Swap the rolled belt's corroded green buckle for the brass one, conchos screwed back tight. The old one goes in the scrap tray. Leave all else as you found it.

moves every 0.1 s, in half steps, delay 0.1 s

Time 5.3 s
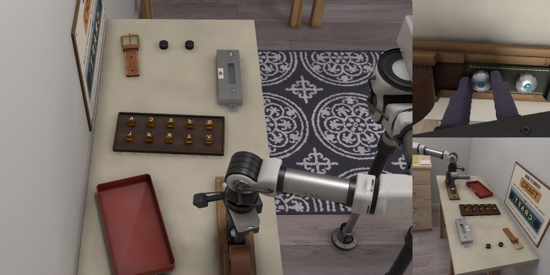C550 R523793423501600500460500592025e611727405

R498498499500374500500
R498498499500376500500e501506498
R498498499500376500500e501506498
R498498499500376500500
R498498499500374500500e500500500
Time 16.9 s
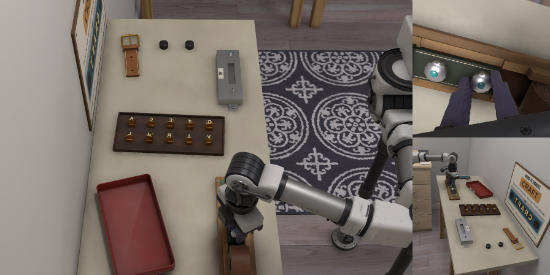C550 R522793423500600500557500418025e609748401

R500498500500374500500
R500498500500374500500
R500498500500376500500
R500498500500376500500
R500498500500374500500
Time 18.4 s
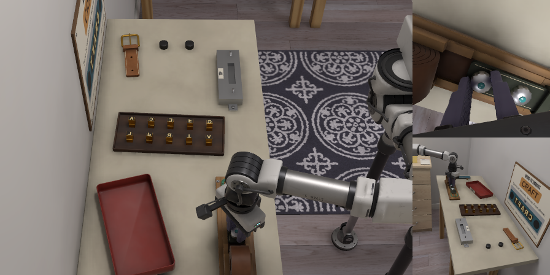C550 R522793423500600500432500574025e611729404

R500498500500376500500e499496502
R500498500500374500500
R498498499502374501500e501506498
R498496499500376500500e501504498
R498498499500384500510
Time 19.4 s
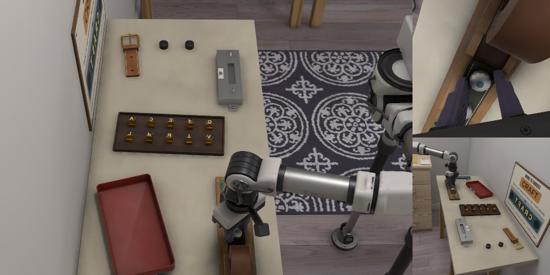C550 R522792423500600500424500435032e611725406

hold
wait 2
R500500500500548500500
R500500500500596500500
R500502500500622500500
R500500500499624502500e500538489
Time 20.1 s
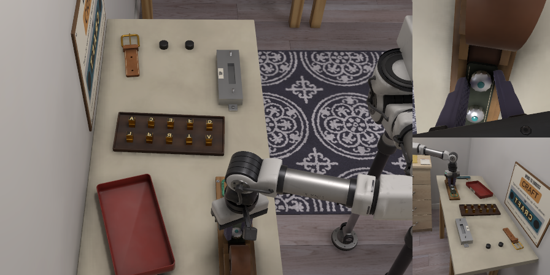C550 R522792423500600500404500471032e611727405

R499500502499626502500
R500500500500626500500
R500502500500626500500
R500502500500624500500
R502502501499624502500
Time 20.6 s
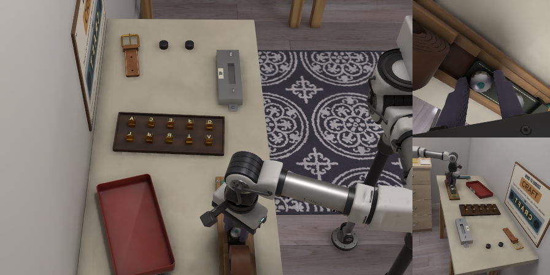C550 R522792423500600500431500572032e610735403

R500500500499624502500
R500500500500626500500
R500500500500626500500
R500500500500624500500
R500500500499624502500
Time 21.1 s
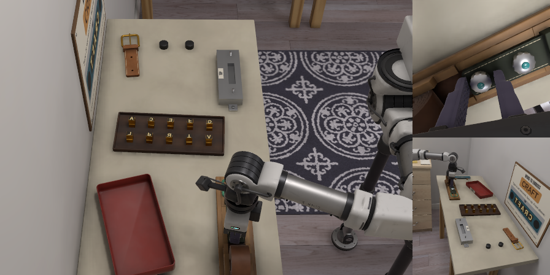C550 R522793423500600500532500595032e610741402

R500500500499626502500
R502502501500626500500
R500500500500624500500
R500500500500624500500
R500500500499624502500
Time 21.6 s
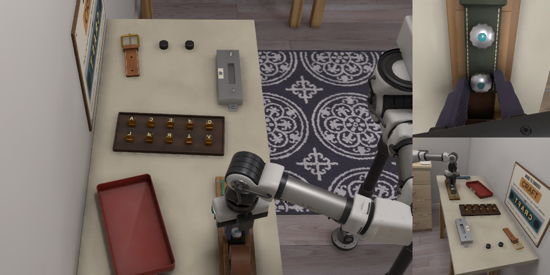C550 R522793423500600500596500526032e609746401

R500500500499626502500e500500500
R500500500499626502500e499486502
R500500500498624499500
R500502500500624500500
R500502500500618500496
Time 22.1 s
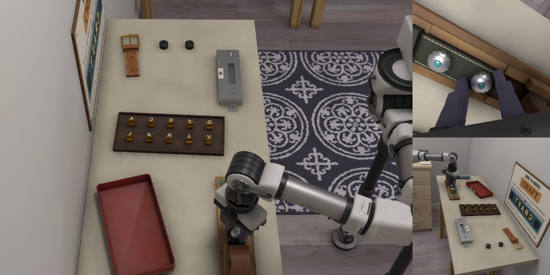C550 R522793423500600500560500420032e609746401

R500500500500578500500
hold
hold
hold
hold
hold
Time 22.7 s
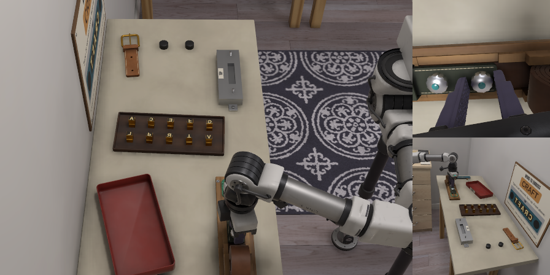C550 R522793423500600500519500402032e609748401

hold
R500500500500500500496
hold
R500500500500500500496
hold
R500500500500492500496
R500500500500452500500
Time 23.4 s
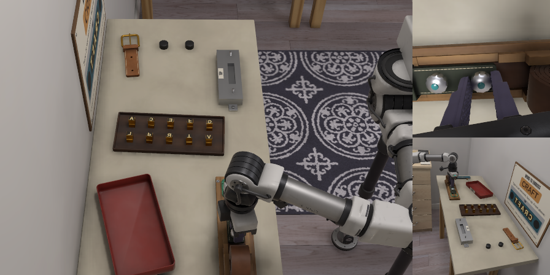C550 R522793423500600500519500402025e609748401

R500500500500408500500
R500500500500382500500
R500500500500376500500
R500500500500374500500
R500500500500374500500
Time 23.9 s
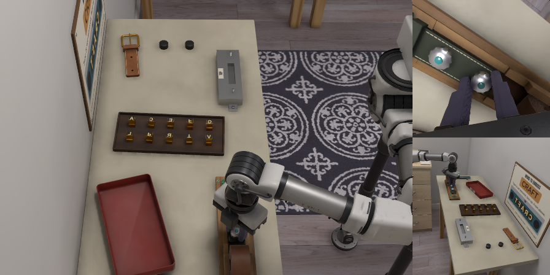C550 R522793423500600500580500440025e610745401

R500500500501374498500
R500500500501376498500
R500500500500376500500
R500500500500376500500
R500500500500374500500
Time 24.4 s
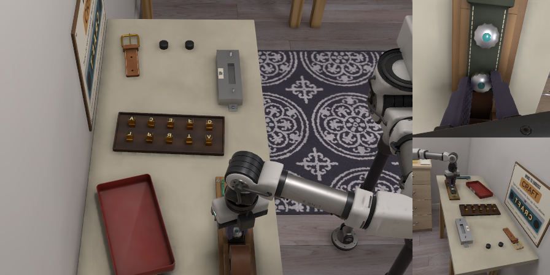C550 R522793423500600500590500544025e610740402

R500498500500374500500
R500498500500374500500
R500498500500376500500
R500498500502376501500e500478506
R500498500502376501500
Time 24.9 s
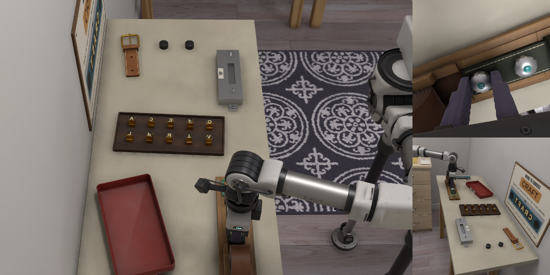C550 R522793423500600500502500600025e611733403

R500498500500374500500
R499498502501374498500
R499498502501374498500e498482506
R500498500500376500500e498502499
R498498499500376500500
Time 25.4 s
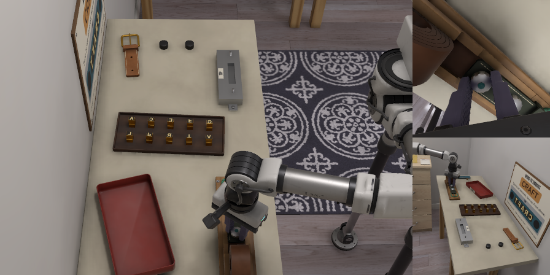C550 R522793423501600500412500548025e611726405

R500498500500374500500e501504498
R500498500500374500500e500502500
R498498499500384500510
R498498499500424500507
R498498499500468500500
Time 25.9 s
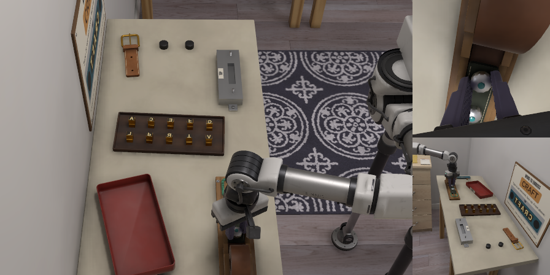C550 R522793423500600500416500446025e611726405

hold
hold
hold
hold
hold
R502502501500548500500
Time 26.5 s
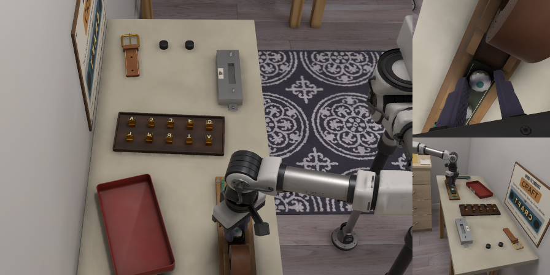C550 R522792423500600500424500435032e611724406

R502502501500596500500
R500502500500622500500
R498500499500624500500
R500500500500626500500
R500500500499626502500e500540489
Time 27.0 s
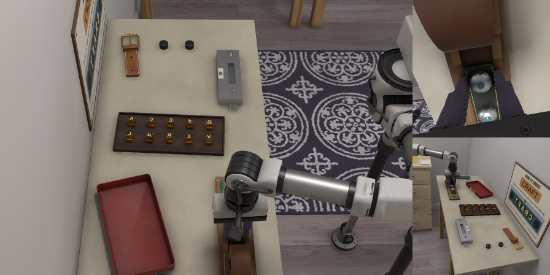C550 R522792423500600500400500493032e610730404

R500500500499626502500
R500502500500624500500
R503502499500624500500
R501500498500624500500
R501500498500626500500
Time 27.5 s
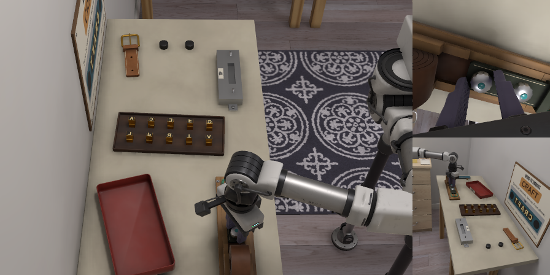C550 R522793423500600500457500590032e610738402

R500500500500626500500
R500502500499624502500
R500500500499624502500
R500500500500626500500
R500500500500626500500
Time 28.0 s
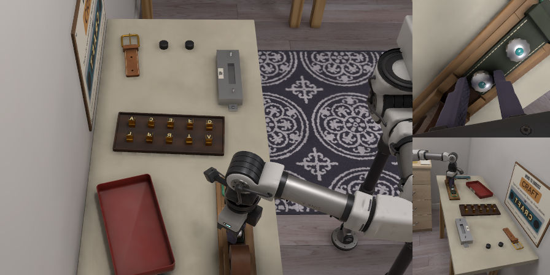C550 R522793423500600500560500580032e610743401

R500500500500624500500
R500500500499624502500
R500502500500624500500
R500502500500626500500
R500500500500626500500e502488501
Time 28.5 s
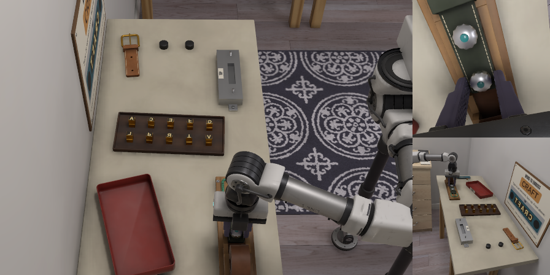C550 R522793423500600500599500483032e609748401

R500500500499626502500
R500500500499624502500
R500502500500616500496
R500500500500576500500
R500500500500532500500
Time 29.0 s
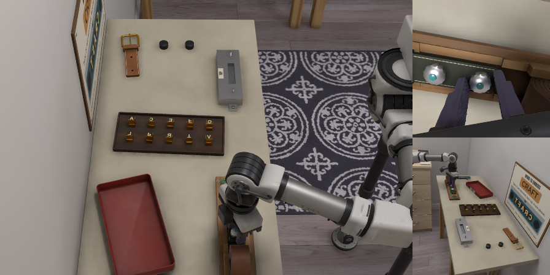C550 R522793423500600500532500405032e609748401

R500500500500506500496
hold
R500500500500500500496
hold
R500500500500498500496
R501500498500490500500
R501500498500452500500
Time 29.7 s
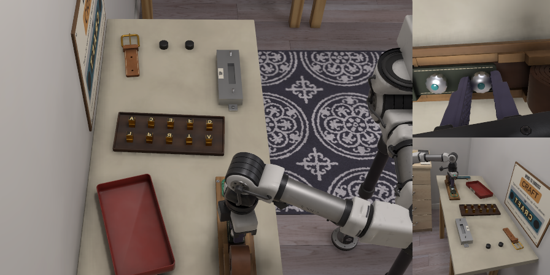C550 R522793423500600501518501402025e609749401

R500500500498408499500
R500500500500382500500
R500500500500376500500
R500500500501374498500
R500498500501374498500
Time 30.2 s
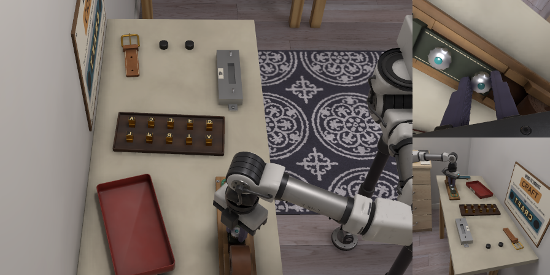C550 R522793423500600500580500440025e610745401

R500498500500374500500
R500498500500376500500
R500498500500376500500
R500498500500374500500
R500498500500374500500
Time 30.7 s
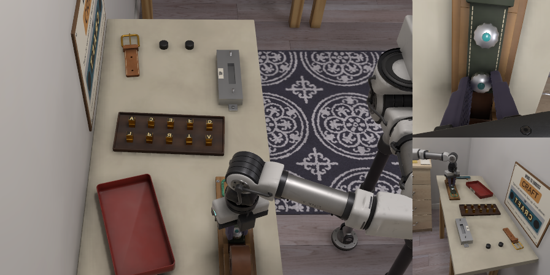C550 R522793423500600500590500544025e610740402

R500498500502374501500
R500498500502376501500
R500498500500376500500
R500498500501376498500
R497498501501374498500
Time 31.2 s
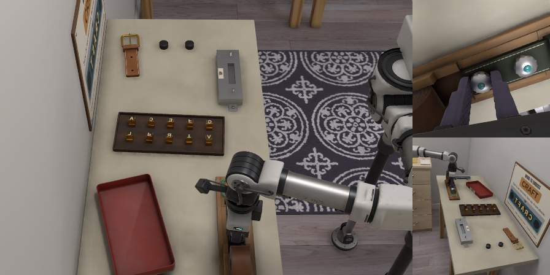C550 R522793423500600500503500600025e611733403

R497498501500374500500
R497498501500376500500
R500498500500376500500e501494503
R500498500500374500500e503504499
R500498500500374500500
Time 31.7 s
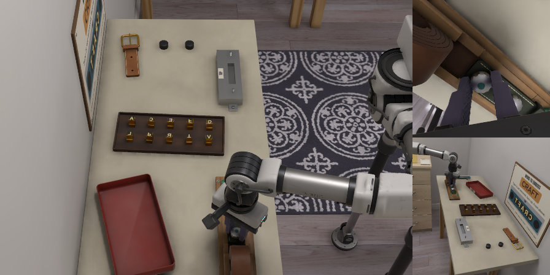C550 R522793423501600500413501549025e610726405

R500498500500376500500e502498501
R500498500500376500500e500502500
R500498500502382501500
R500490500500422500500
R500488500500468500500
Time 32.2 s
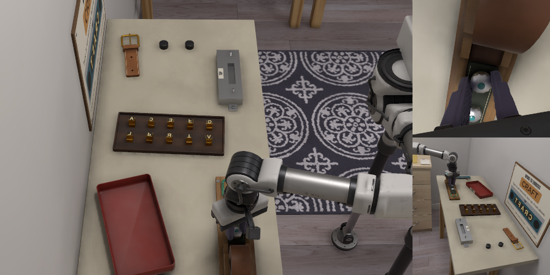C550 R522792423500600500416500446025e611725405

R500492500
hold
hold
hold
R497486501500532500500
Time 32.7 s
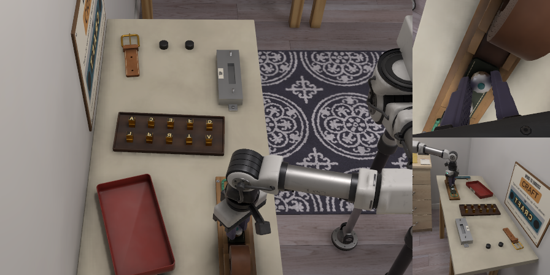C550 R522791423500600500424500435025e611723406

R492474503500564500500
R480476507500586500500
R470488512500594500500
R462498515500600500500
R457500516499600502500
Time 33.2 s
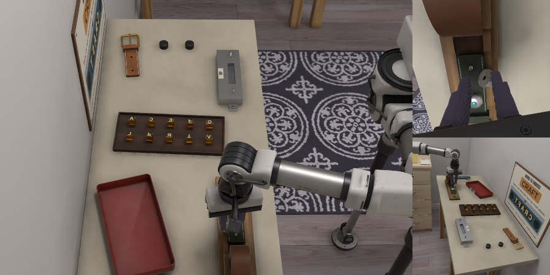C550 R518786425500600501400500491022e607726406

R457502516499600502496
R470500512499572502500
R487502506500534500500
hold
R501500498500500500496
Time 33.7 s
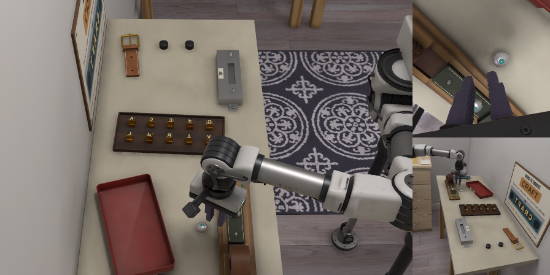C550 R511787427500600500412500548017e598731405

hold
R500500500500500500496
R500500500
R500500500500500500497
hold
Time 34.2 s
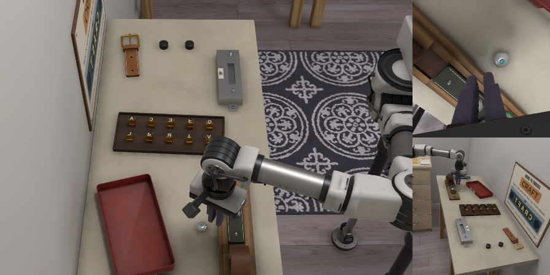C550 R511787427500600500412500548008e598731405

hold
R503500503500532500531
R507500505500566500500
R510500508500590500500
R512500509499598502500
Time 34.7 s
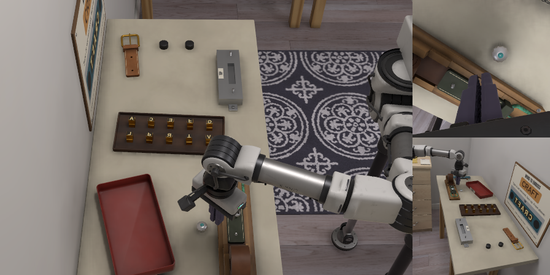C550 R512787428501600500430500571011e599732405

R512500509499602502500
R512502509500604500500
R510502508500604500500
R510500508500604500500
R512500509500604500500
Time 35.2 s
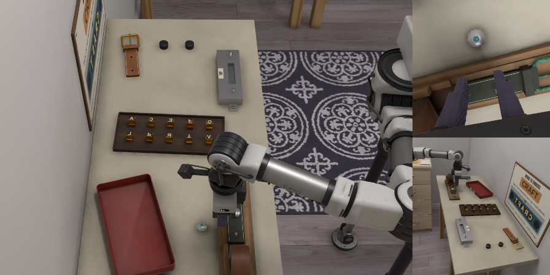C550 R514787430500600500512500599032e600737403

R512500509500604500500
R512500509500604500500
R512500509500604500500
R510500508502604501500e509498499
R510500508502604501500e511492500
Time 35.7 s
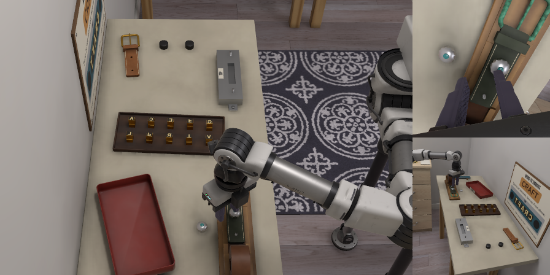C550 R517786432500600500586500551032e601742402

R512500509499604502500
R511500511499606502500
R510500508500606500500e505508498
R510500508500604500500e508486501
R512500509500604500500e508486501
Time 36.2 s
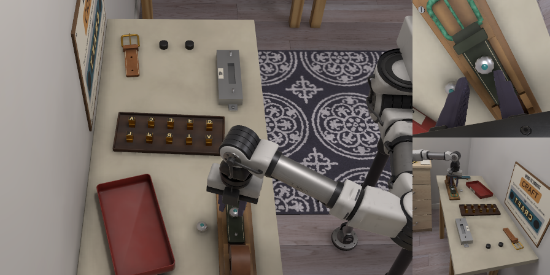C550 R520787435500600500593500463032e603743402

R512500509500600500500e505508498
R508500507500584500500e503514497
R505500504499562502500e501514498
R503500503499536502500
R502500501500514500500
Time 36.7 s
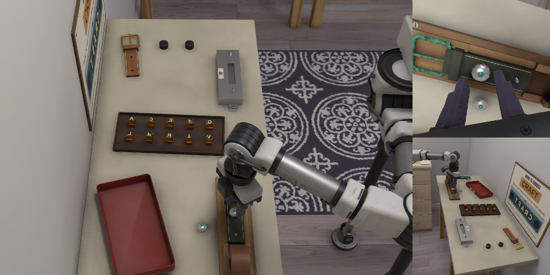C550 R522787436500600500546500411032e604743402

hold
hold
hold
R500514500500534500500
R499528502500564500500
R499534502500560500500
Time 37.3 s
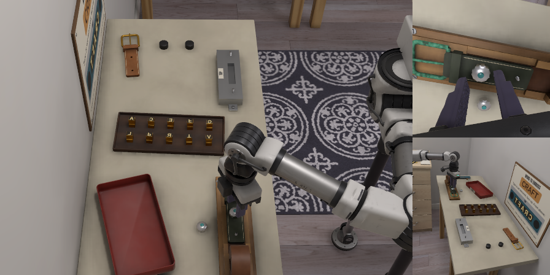C550 R522787436500600500537500407032e604745402

R500528500500536500493
R500516500
R500508500500504500500
hold
R500500500
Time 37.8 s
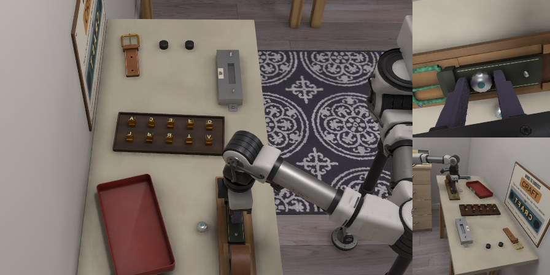C550 R522793437500600500507500400032e604749401

R500498500500500500493
hold
hold
hold
hold
R500500500498452499500
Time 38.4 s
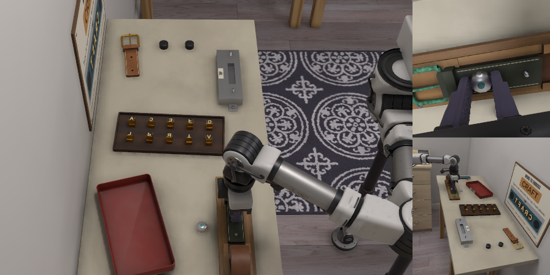C550 R522793437500600501507501400025e604749401

R500500500498404499500
R500498500500376500500
R500498500500374500500
R500498500500374500500
R500498500500376500500
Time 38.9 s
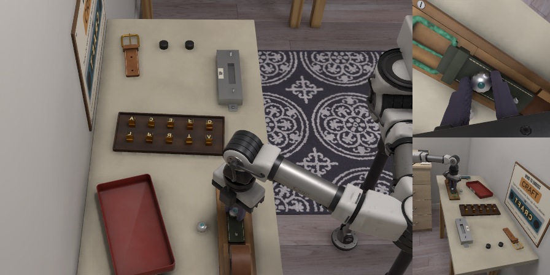C550 R522793437500600500580500440025e605745401

R500498500500376500500
R498498499500376500500
R498500499500374500500
R498498499500374500500
R498498499500374500500
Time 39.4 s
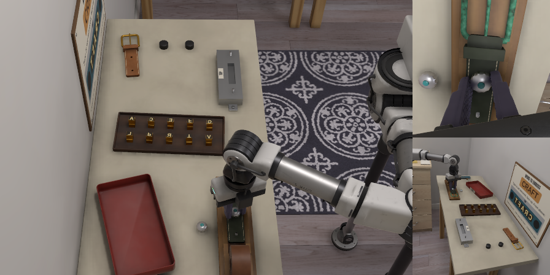C550 R522793437500600500590500543025e606739402

R498498499500376500500
R498498499500376500500
R498498499500374500500
R498498499499374502500
R498498499499376502500
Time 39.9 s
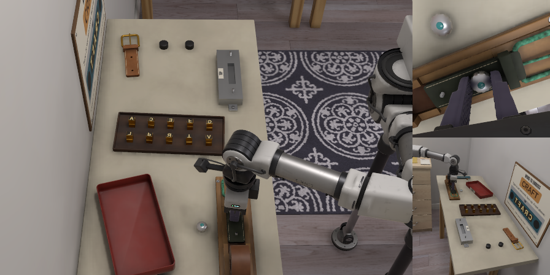C550 R522793437501600500503500600025e606731404

R498498499499376502500
R498498499500374500500e499496502
R498498499500374500500e501506498
R498500499502374501500e501512496
R498500499500376500500e501504498
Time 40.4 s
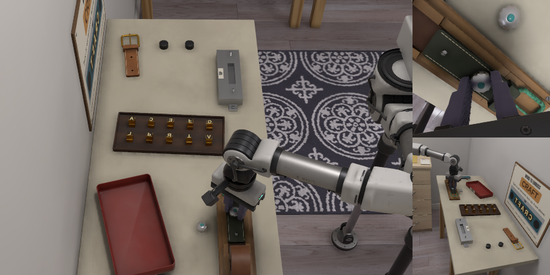C550 R522793436501600500413501549025e607727405

R498498499500376500500
R498498499500376500500e498504499
R498498499500382500510e501506498
R497500501500422500507
hold
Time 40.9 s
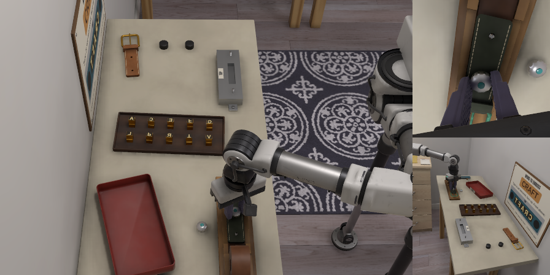C550 R522793436501600500414501449025e607727405

R497500501499494502500
hold
hold
hold
hold
R501500498500550500500
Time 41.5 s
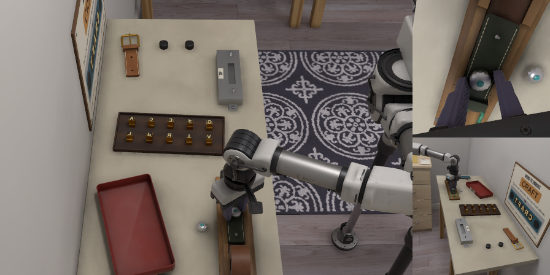C550 R522793437500600500417500444032e607726406

R501500498500598500500
R502500501500624500500
R502500501500624500500
R500500500500624500500e495540490
R500502500500624500500
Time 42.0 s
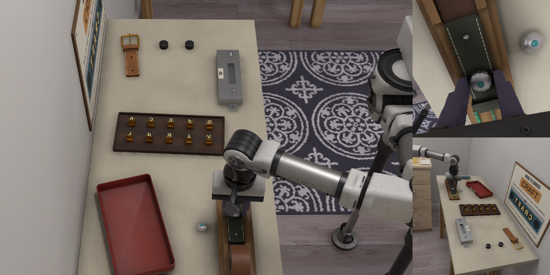C550 R522793437500600500400500505032e607732404

R500502500499626502500
R500500500499626502500
R500500500500624500500
R500500500500624500500
R500500500500626500500
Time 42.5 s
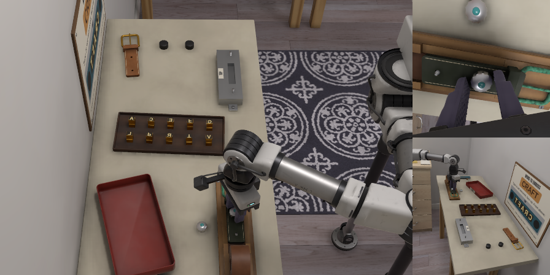C550 R522793436500600500468500595032e606740402

R500500500499626502500
R500500500499624502500
R500502500500624500500
R500500500500624500500
R500502500500626500500
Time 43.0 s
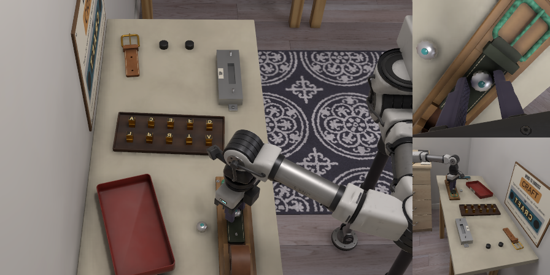C550 R522793436500600500569500572032e605746401

R500500500499626502500e502494501
R500500500499626502500
R500498500499624502500
R500500500500624500500
R500500500500624500500
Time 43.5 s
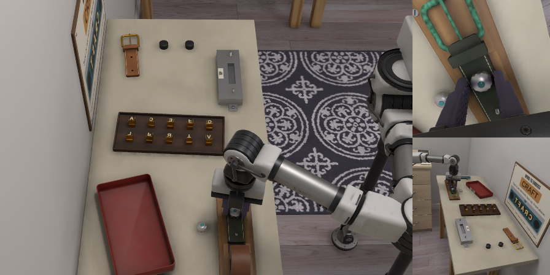C550 R522793437500600500598500482032e605747401

R500500500500626500500e502486501
R500500500499626502500e501476503
R500500500499616502496
R500502500500576500500
R500500500500532500500
